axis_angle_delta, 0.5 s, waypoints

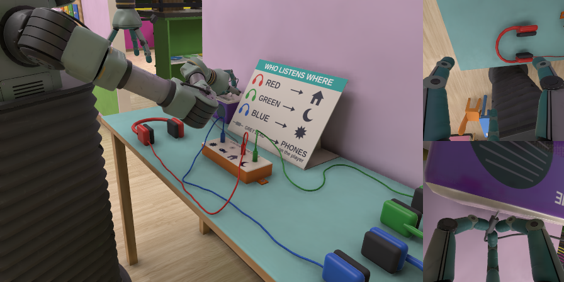R 748 -251 853, 89 -15 -43, 28 92 26, 12, tips 0 -17 132, 10 6 131, -12 5 132. L 442 -22 997, 0 0 -100, 0 -100 0, 142, tips 0 82 147, 71 -41 147, -71 -41 147. Camera -374 -880 1196, 77 50 -40, 55 -84 0

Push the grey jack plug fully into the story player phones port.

right position: -1.2 0.7 -0.8; rotation: -0.21 0.94 0.26 16.9; gripper: 0.1; thumb: 0.0 1.1 -0.8; index: -0.2 -0.9 -0.4; middle: 0.5 -0.7 -0.5
left position: 0.0 0.0 0.0
